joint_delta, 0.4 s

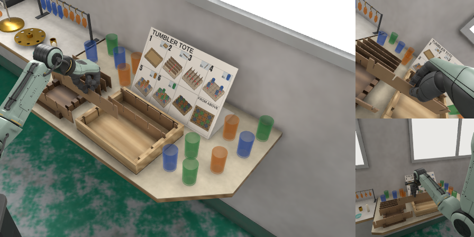R joints 33 -1 117 -9 -78 12, 479 -278 180, 2 -4 -100, 69 -72 4, 0, tips 19 48 148, 31 64 150, 8 66 149, -13 52 67. Torso joints 802. Base. Camera -646 -470 1160, 69 -9 -72, -10 -99 3

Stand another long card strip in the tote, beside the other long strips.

R639501493573531381500t502511497i499493497m500495498r500500500 B500500500
